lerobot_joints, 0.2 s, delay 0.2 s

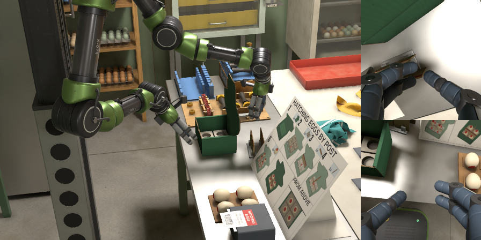R joints -53 -32 113 6 -40 113, 301 -36 152, 59 -7 -81, 17 -96 21, 40, tips 0 -29 146, 12 28 146, -12 28 146. L joints -12 24 54 -27 -71 -109, 584 142 107, -20 -14 -97, 57 79 -23, 9, tips 0 12 144, 12 -13 145, -12 -13 145. Torso joints 833. Base. Camera 129 -1533 1051, 9 87 -48, 99 -12 -4
{"right_j1.pos": -52.8, "right_j2.pos": -31.9, "right_j3.pos": 113.2, "right_j4.pos": 6.5, "right_j5.pos": -40.4, "right_j6.pos": 113.2, "right_grip.pos": 32, "right_thumb_x.pos": 0.0, "right_thumb_y.pos": -29.4, "right_thumb_z.pos": 145.6, "right_index_x.pos": 11.5, "right_index_y.pos": 27.7, "right_index_z.pos": 146.3, "right_middle_x.pos": -11.5, "right_middle_y.pos": 27.9, "right_middle_z.pos": 146.4, "left_j1.pos": -11.5, "left_j2.pos": 24.4, "left_j3.pos": 53.5, "left_j4.pos": -27.3, "left_j5.pos": -71.4, "left_j6.pos": -109.3, "left_grip.pos": 7, "left_thumb_x.pos": 0.0, "left_thumb_y.pos": 12.5, "left_thumb_z.pos": 143.6, "left_index_x.pos": 11.5, "left_index_y.pos": -13.4, "left_index_z.pos": 145.4, "left_middle_x.pos": -11.5, "left_middle_y.pos": -13.4, "left_middle_z.pos": 145.4, "t1.pos": 833.1, "forward.pos": 0.0, "left.pos": 0.0, "turn_left.pos": 0.0}

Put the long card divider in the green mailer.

{"right_j1.pos": -52.7, "right_j2.pos": -31.9, "right_j3.pos": 113.2, "right_j4.pos": 6.5, "right_j5.pos": -40.4, "right_j6.pos": 113.2, "right_grip.pos": 32, "right_thumb_x.pos": 0.0, "right_thumb_y.pos": -29.4, "right_thumb_z.pos": 145.2, "right_index_x.pos": 11.5, "right_index_y.pos": 27.8, "right_index_z.pos": 146.3, "right_middle_x.pos": -11.5, "right_middle_y.pos": 27.8, "right_middle_z.pos": 146.5, "left_j1.pos": -17.7, "left_j2.pos": 23.0, "left_j3.pos": 55.8, "left_j4.pos": -19.5, "left_j5.pos": -59.1, "left_j6.pos": -136.1, "left_grip.pos": 9, "left_thumb_x.pos": 0.0, "left_thumb_y.pos": 16.0, "left_thumb_z.pos": 145.4, "left_index_x.pos": 11.5, "left_index_y.pos": -14.8, "left_index_z.pos": 146.4, "left_middle_x.pos": -11.5, "left_middle_y.pos": -14.8, "left_middle_z.pos": 146.4, "t1.pos": 833.1, "forward.pos": -0.1, "left.pos": 0.1, "turn_left.pos": 0.0}
